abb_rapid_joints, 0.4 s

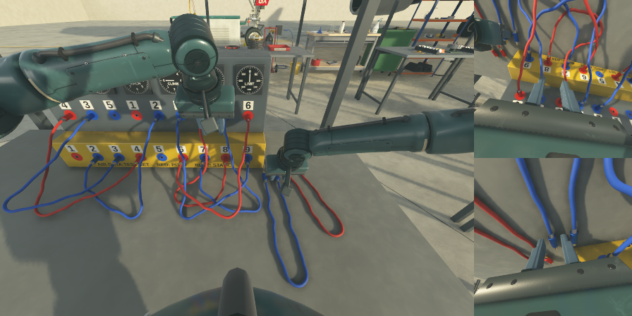R joints 101 33 -118 103 68 -59 77, 533 -136 24, 42 0 -91, -3 100 -1, 31. L joints 104 26 -85 101 80 -91 73, 504 60 219, 43 -1 -90, 2 100 0, 31. Torso joints 360. Base. Head 0 40. Camera 115 0 449, 77 0 -64, 0 -100 0
T_ROB_R: MoveAbsJ [101.2,32.9,-117.9,102.5,68.4,-59.0,76.9], vmax, fine, tool0;
T_ROB_R: g_MoveTo 30.9;
T_ROB_L: MoveAbsJ [104.2,25.9,-84.8,101.0,80.4,-91.5,73.2], vmax, fine, tool0;
T_ROB_L: g_MoveTo 30.8;
Set_torso [360.5];
Set_base [0.0,0.0,0.0];
Set_head [0.1,39.6];

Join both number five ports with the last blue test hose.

T_ROB_R: MoveAbsJ [101.0,31.9,-119.4,101.2,68.3,-57.3,77.2], vmax, fine, tool0;
T_ROB_L: MoveAbsJ [104.2,25.9,-84.8,100.9,80.5,-91.5,73.1], vmax, fine, tool0;
Set_torso [359.6];
Set_head [0.0,39.5];
